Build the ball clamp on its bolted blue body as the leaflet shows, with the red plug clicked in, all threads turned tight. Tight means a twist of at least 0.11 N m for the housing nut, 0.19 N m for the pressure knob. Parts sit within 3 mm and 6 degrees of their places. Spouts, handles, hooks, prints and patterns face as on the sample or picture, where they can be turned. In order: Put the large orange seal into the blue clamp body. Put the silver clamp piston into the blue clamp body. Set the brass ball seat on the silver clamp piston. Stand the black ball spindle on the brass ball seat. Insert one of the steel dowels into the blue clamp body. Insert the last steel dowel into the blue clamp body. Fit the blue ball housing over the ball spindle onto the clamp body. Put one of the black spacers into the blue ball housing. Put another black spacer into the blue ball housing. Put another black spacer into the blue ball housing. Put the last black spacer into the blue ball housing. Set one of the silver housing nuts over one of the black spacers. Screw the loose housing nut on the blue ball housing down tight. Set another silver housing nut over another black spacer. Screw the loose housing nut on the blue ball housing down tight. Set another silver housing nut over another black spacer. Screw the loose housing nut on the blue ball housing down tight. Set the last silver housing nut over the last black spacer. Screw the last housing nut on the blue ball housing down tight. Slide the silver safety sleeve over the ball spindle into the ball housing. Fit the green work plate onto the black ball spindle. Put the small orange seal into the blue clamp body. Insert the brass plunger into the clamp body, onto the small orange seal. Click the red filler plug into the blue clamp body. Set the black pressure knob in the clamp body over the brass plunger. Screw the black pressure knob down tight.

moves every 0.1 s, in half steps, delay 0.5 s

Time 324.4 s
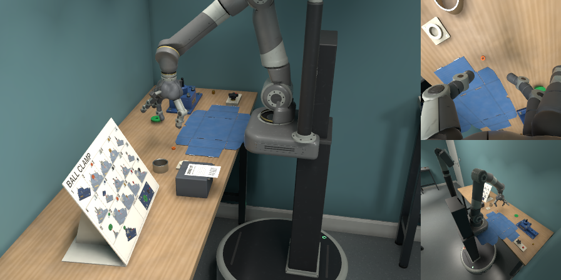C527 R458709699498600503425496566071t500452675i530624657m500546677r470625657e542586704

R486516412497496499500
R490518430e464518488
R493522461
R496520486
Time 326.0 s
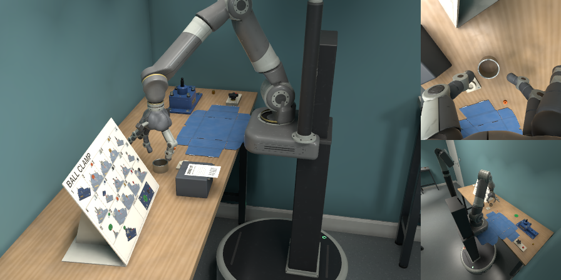C527 R451721655500600500421500561071t500452675i530624657m500546677r470625657e520594695

R501504502
R500500500
hold
R500500500
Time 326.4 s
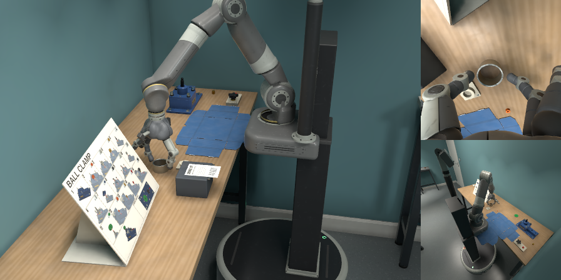C527 R451730655501600500421501561071t500452675i530624657m500546677r470625657e516597694

hold
hold
hold
R500502500t500505493m500495492
hold
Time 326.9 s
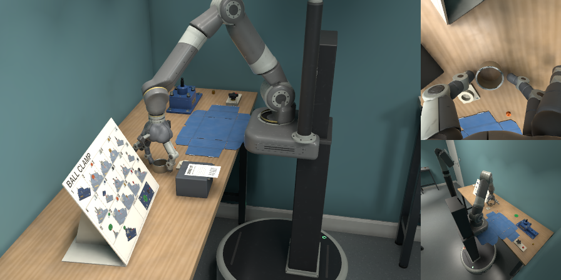C527 R451732655501600500421500561071t500452675i530624657m500546677r470625657e514598694

Rt500504493m500496493
Rt500504492m500496492
Rt500504493m500496492
Rt500502498m500496492
Rt500499504m500498501
Rt500504504i500496504m500491501r500495504
Rt500510501i500493506m500485499r500493506
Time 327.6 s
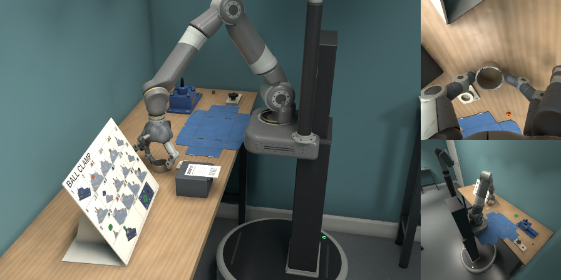C527 R451732655501600500421500561061t500456669i530624657m500540670r470625657e514598694

Rt500513499i500493506m500483496r500493506
Rt500513497i500492506m500483493r500492506
Rt500513494i500492506r500492506
R501498502i500492506r500492506
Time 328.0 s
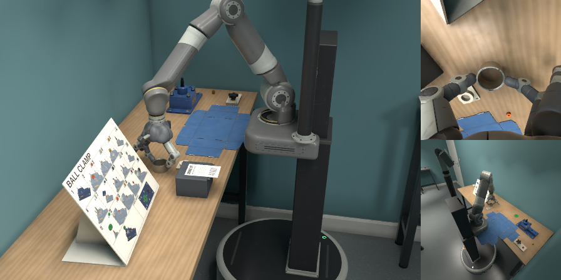C527 R451732655501600500421500561056t500458665i530624657m500538663r470625657e514598694

R502484508i500492505r500492505
R501468522i500492505m500484494r500492505
R504464551i500494504r500492505
R507468578500498500500i500493504r500492505
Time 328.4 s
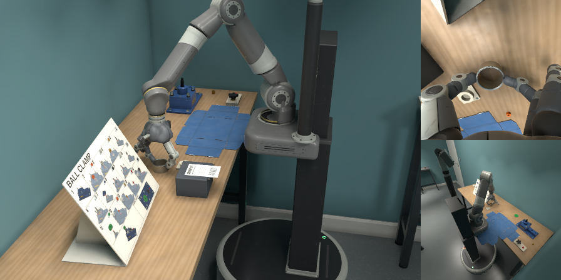C527 R451732655501600500421500561052t500460668i530617663m500535665r470617663e514598694

R509470595
R509472601500498500500i500498501
R509474601500498500500i500498501
R509474601
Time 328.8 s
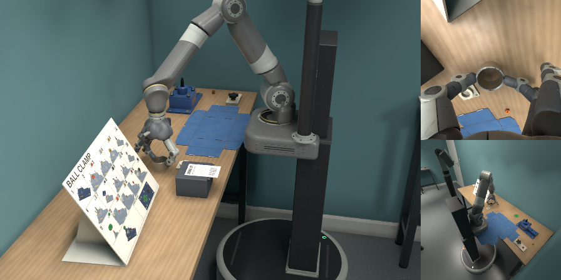C527 R451728657500600500420500561052t500460666i530607670m500535664r470607670e517596695

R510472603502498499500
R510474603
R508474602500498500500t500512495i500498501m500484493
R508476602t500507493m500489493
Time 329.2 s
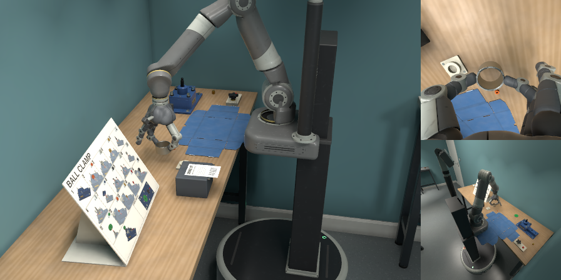C527 R453722677500600500420500560052t500460666i530601674m500536664r470600675e526591702

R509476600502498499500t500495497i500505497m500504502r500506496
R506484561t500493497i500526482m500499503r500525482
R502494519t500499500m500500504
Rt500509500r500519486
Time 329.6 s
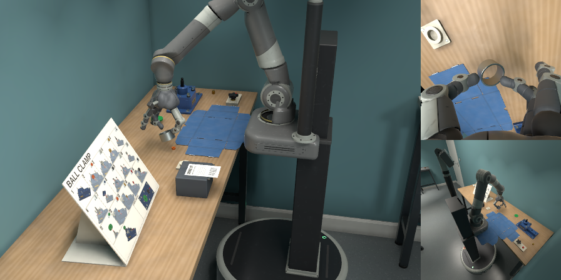C527 R455716699500600500419500558033t500467663i530600674m500524660r470599675e535588707

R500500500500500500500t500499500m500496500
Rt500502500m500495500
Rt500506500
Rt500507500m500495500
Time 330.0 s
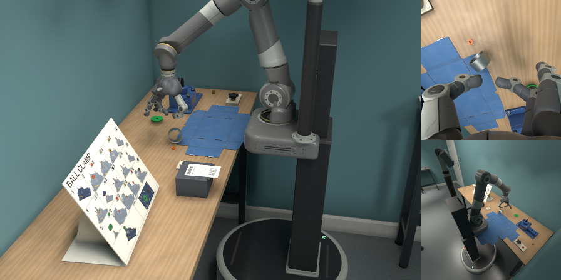C527 R457711718500600499418500557028t500469658i530606671m500520659r470606671e539587710

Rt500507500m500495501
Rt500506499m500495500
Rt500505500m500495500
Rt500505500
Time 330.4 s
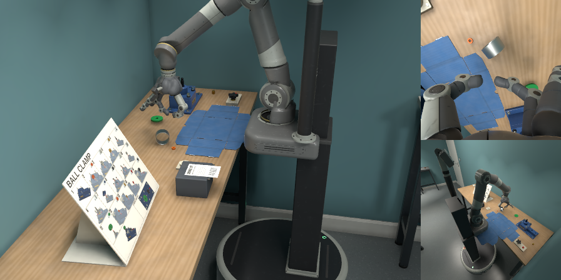C527 R457711719500600499418500557021t500471658i530624657m500516660r470625657e539587710

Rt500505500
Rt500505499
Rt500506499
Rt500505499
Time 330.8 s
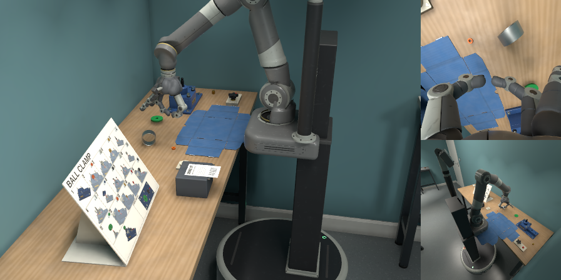C527 R457711719500600500418500557009t500478658i530624657m500510660r470625657e539587710

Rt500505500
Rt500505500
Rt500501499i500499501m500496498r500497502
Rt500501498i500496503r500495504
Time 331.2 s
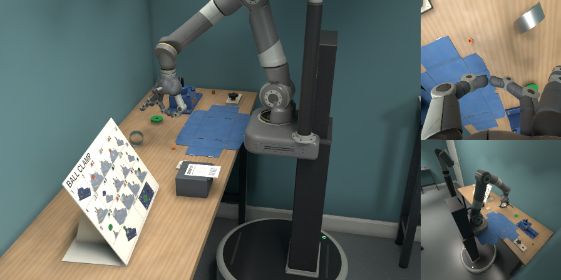C527 R457711719500600500418500557000t500483658i530624657m500507660r470625657e539587710

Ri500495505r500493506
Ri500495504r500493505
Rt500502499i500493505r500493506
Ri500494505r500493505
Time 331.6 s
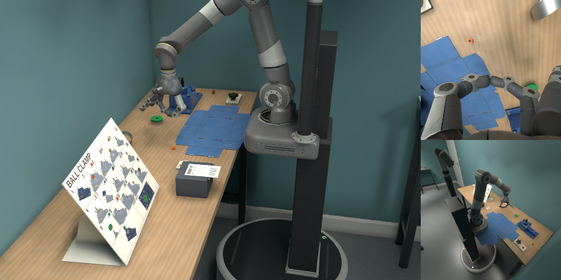C527 R457711719500600500418500557000t500488658i530624657m500508661r470625657e539587710

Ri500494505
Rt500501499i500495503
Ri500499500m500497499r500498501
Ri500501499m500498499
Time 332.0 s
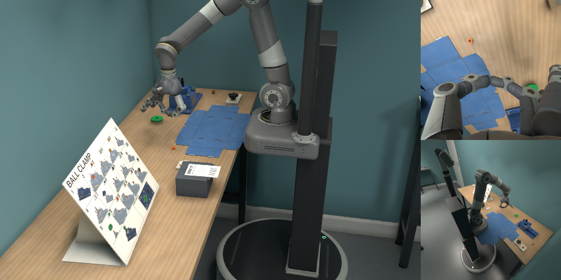C527 R457711719500600500418500557000t500487658i530620661m500507660r470618662e539587710

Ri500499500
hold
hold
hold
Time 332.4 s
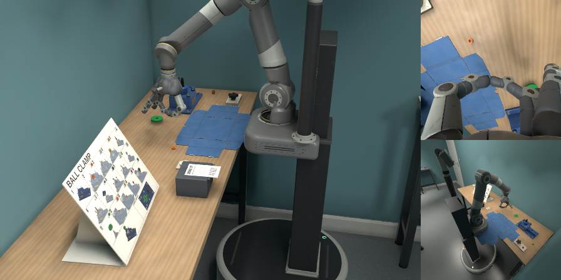C527 R457711719500600500418500557000t500487658i530613667m500507660r470611667e539587710

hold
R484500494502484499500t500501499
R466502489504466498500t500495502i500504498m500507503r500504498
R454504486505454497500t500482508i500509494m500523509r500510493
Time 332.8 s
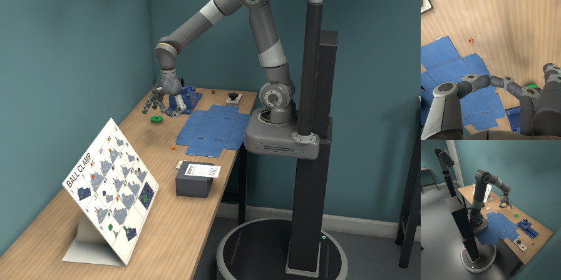C527 R457711719500600500418500557000t500487658i530611667m500507660r470610668e539587710

R448504482507446497500t500470512i500511492m500535512r500513490
R445504481508444498500t500472510i500511491m500530509
R443504482506442499500t500481505
R443502482507442501500
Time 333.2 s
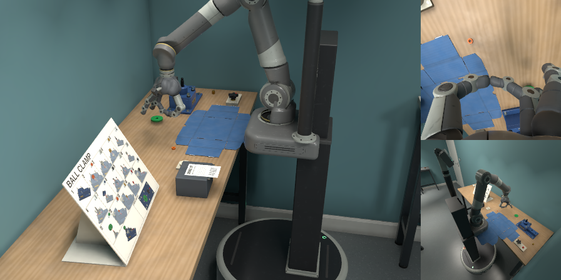C527 R455711718500600500413500550000t500487658i530610668m500507660r470610668e538588710

R443504482507442501500t500497501m500502500
R444504479508442503500r500501499
R445504481508442503500
R446502483506442504500t500501499
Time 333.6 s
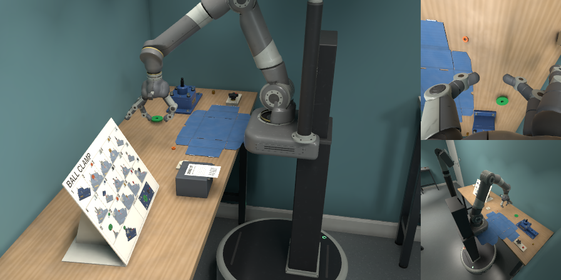C527 R443712714501600506401500511055t500461669i530622659m500539672r470623659e528591711

R444504484505444506500t500500499
R444504484505444506500t500500499
R445502481505442506500
R446502483505442506500
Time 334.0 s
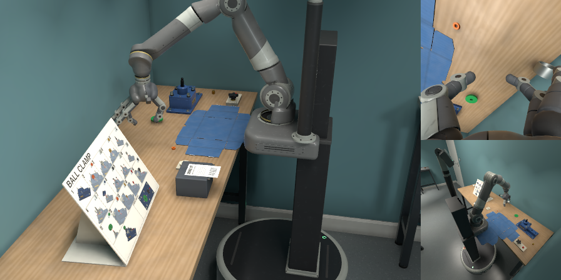C527 R430713710497599511406501467064t500455671i530625657m500543672r470624657e519595712

R446504483503442507500
R445504486504442509500
R445504486502444508500
R446504483502444508500
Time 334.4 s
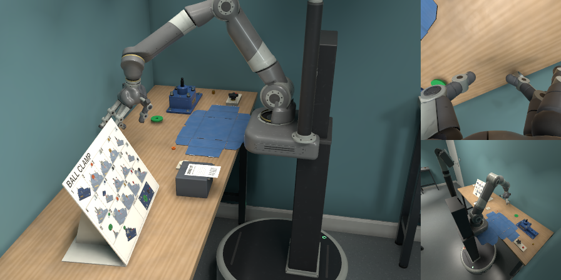C527 R418714706489599512429500429064t500455670i530625657m500543672r470625657e513599714

R448504487502446508500
R457502489499454507500
R470502492498466505500
R485500496500482504500
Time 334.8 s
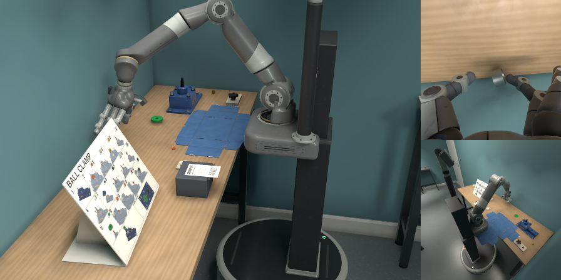C527 R405715703479598508467500406064t500455670i530625657m500543672r470625657e507603716

R495498498
hold
hold
hold
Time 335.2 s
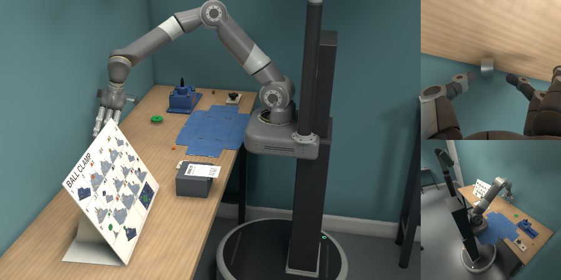C527 R395715700474596499504500400064t500455670i530625657m500543672r470625657e502609722

R489514501
R480528500500502500500
R483534501
R493528499
R498520496
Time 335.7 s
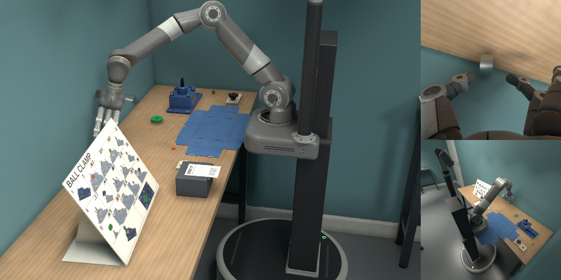C527 R394715699472596498509500400064t500455670i530625657m500543672r470625657e501610723

R500514491500500500500
R501506488e496506502
R503500488
R502500486
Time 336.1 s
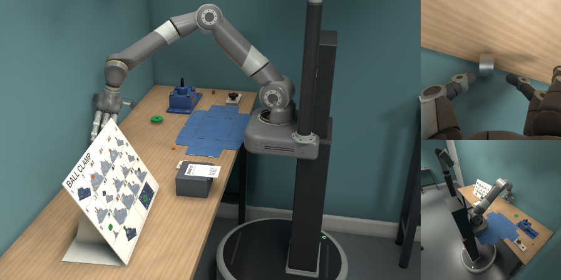C527 R391720699473596498508500400064t500455670i530625657m500543672r470625657e497614723

R501500484
R501500484
R500498487
R500498487
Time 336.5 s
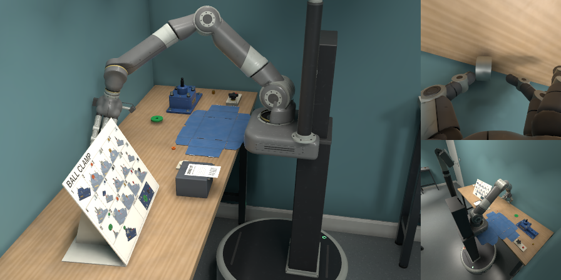C527 R390723697473596498508500400064t500455670i530625657m500543672r470625657e496615723

R502500486
R502500486
R500500487
R500500487
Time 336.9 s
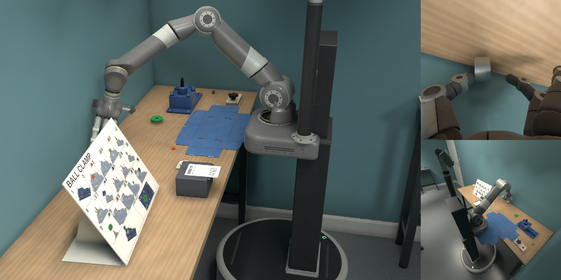C527 R391724694472596498508500400064t500455670i530625657m500543672r470625657e496615722

R502500486
R502498486
R501498488
R499500494
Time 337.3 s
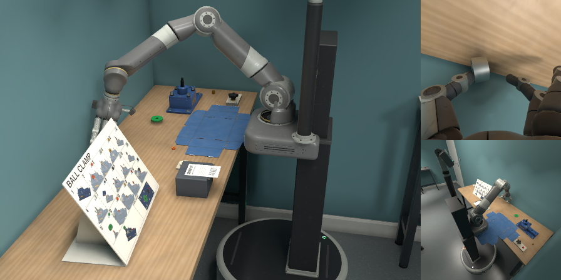C527 R391723691472596498508500400064t500455670i530625657m500543672r470625657e495615720

hold
hold
R502500499
hold
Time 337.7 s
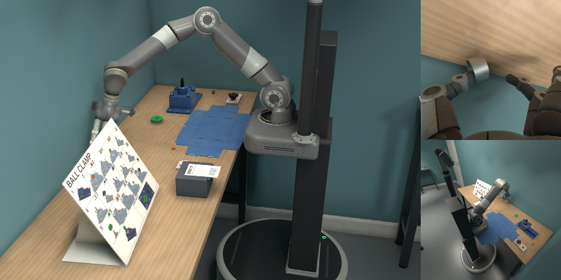C527 R391723688472596498508500400064t500455670i530625657m500543672r470625657e495615719

hold
hold
R498504510500506491500
R497510517501512484500
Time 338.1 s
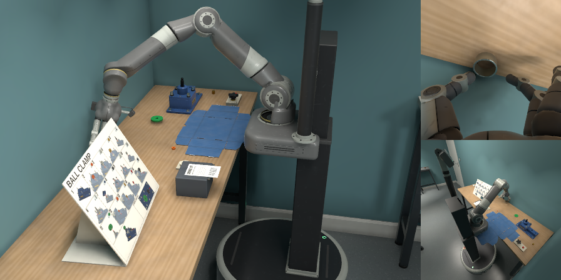C527 R391723687473596498508500400064t500455670i530625657m500543672r470625657e495615718

R496522515500512485500
R499526507499508489500
R500528504
R499532503
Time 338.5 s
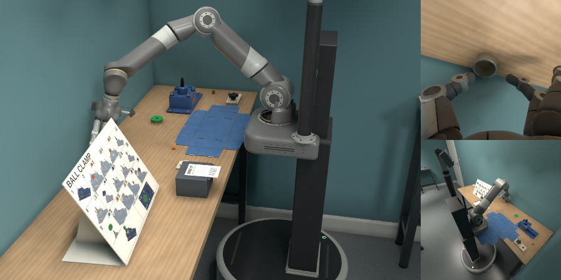C527 R392723687473596498508500400064t500455670i530625657m500543672r470625657e495615718

R500528500
R500522500500500500500
R502512499
hold
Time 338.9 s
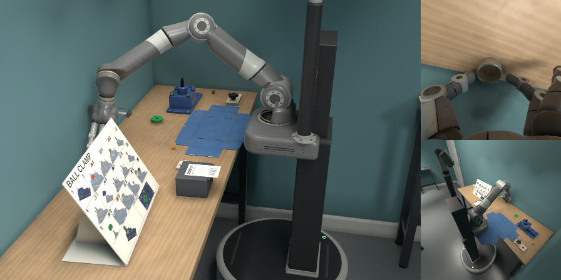C527 R391728690483599500500500400064t500455670i530625657m500543672r470625657e490620718

hold
hold
hold
Rt500505495m500495493
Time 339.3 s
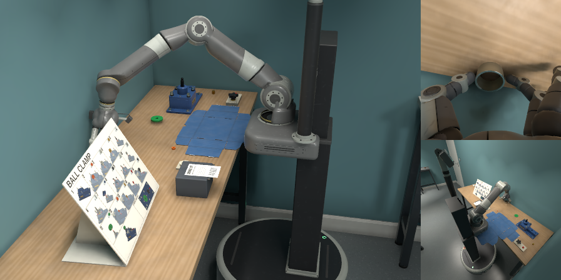C527 R391734690483599500500500400064t500455670i530625657m500543672r470625657e488623718

Rt500506492
Rm500495493
Rt500501500m500496493
Rt500501504i500498502m500494500r500498502
Rt500506503i500494505m500487499r500493506
Rt500512500i500493506m500483498
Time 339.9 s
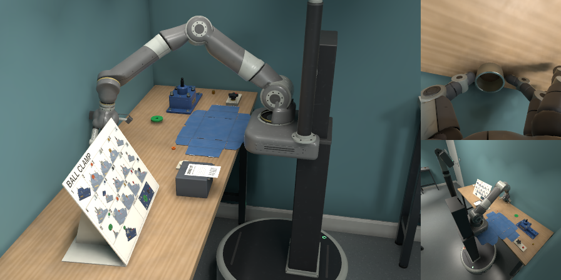C527 R391734690483599500500500400062t500456669i530625657m500541671r470625657e488623718

Ri500492506r500492506
Rt500513495i500492506m500483493r500492506
Ri500492506r500492506
Rt500512494i500492505r500492505
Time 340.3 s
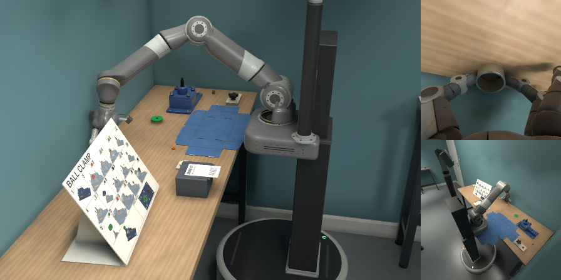C527 R391734690483599500500500400055t500459665i530625657m500537663r470624657e488623718

Ri500492505m500483493r500492505
Ri500492505r500492505
Ri500492505m500484494r500492505
Ri500492505r500492505
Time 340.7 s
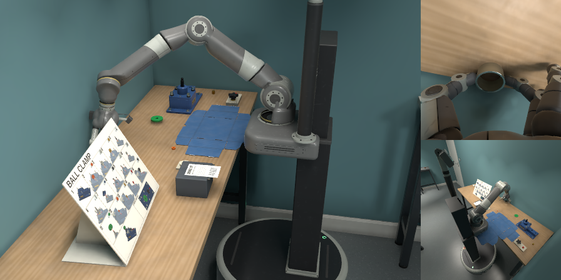C527 R391734690483599500500500400052t500460667i530616664m500535665r470616664e488623718

Ri500491504r500493503
hold
hold
Ri500495502r500497501
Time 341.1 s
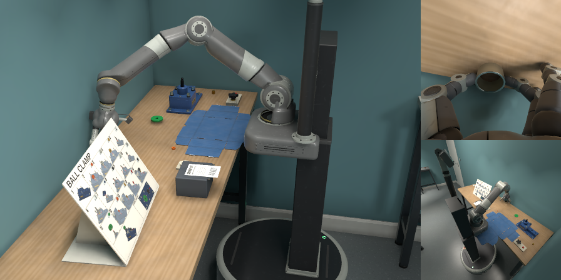C527 R391734690483599500500500400052t500460666i530606670m500535664r470606670e488623718

R501490502
R502470504
R511454519502502499500
R528446542
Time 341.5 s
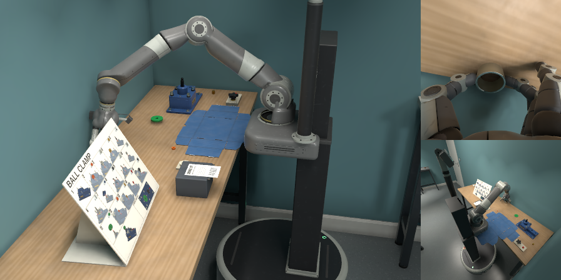C527 R391734690483599499500499400052t500460665i530599674m500536664r470597675e488623718

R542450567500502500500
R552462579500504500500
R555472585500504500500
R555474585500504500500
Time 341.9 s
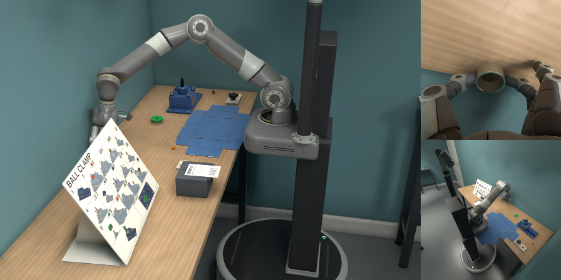C527 R392730691483599500500500400052t500460665i530595676m500536664r470595676e489622718

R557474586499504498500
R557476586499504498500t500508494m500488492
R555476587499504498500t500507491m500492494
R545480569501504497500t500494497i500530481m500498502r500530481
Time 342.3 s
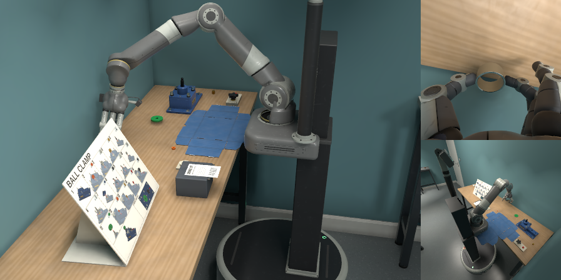C527 R401721706483599501498500400052t500460665i530594676m500536664r470595676e499612723

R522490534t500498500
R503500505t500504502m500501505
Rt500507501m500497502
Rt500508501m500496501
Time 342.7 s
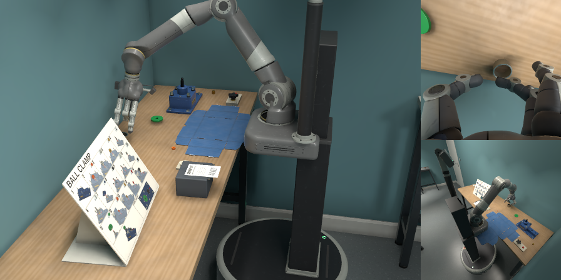C527 R414715725483598501495500400021t500473659i530594676m500517656r470595676e512604730

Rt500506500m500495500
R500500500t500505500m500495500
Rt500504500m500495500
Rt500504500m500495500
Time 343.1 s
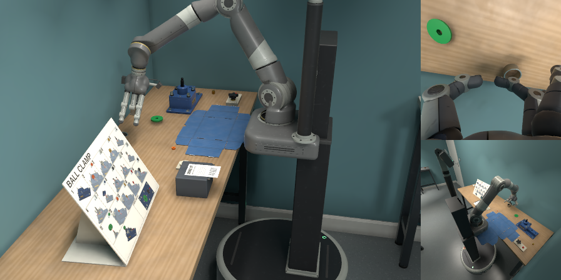C527 R418713731483599501493500400020t500473657i530623658m500517660r470623658e518601732

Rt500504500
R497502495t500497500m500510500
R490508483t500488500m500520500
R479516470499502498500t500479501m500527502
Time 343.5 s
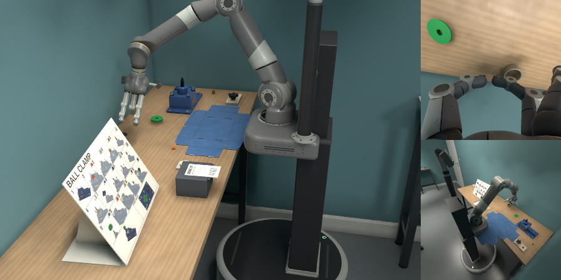C527 R418713732484599501493500400007t500480658i530624657m500511660r470624657e518601732

R466524456499504494500t500479508m500527512
R460528446499506494500t500482511
R460530441500506496500
R466526450500504496500
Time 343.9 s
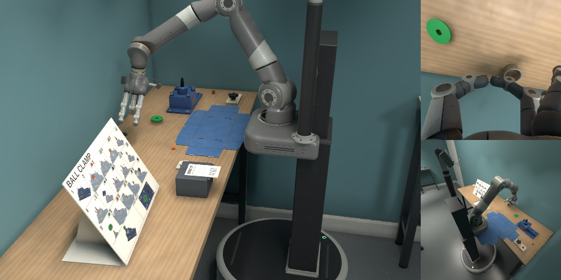C527 R417713731484599501493500400006t500482658i530624657m500512660r470624657e518601732

R474518463
R483512477499502498500t500498501
R493504490t500500499
Rt500500499
